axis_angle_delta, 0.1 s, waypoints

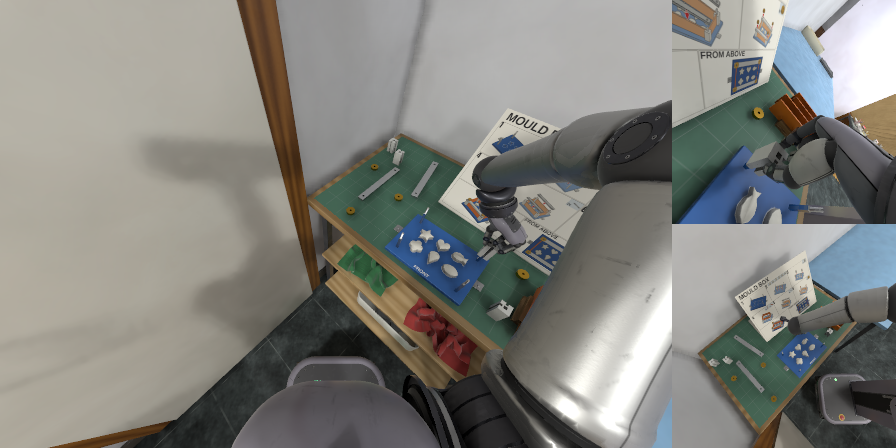R 397 -389 870, -2 0 -100, -74 -68 2, 11, tips 14 22 104, 14 54 106, 5 38 52, -8 36 47. Base. Head 0 54. Camera 124 -2 1349, 58 0 -81, 0 -100 0

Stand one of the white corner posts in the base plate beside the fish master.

position: 0.0 -0.1 -3.3; rotation: 0.58 -0.19 0.79 0.7; gripper: 0.0; thumb: 0.1 1.6 -0.5; index: 0.2 -1.7 -0.6; middle: 0.0 0.0 0.0; ring: 0.0 -0.1 0.1
base: 0.0 0.0 0.0
head: 0.2 0.0
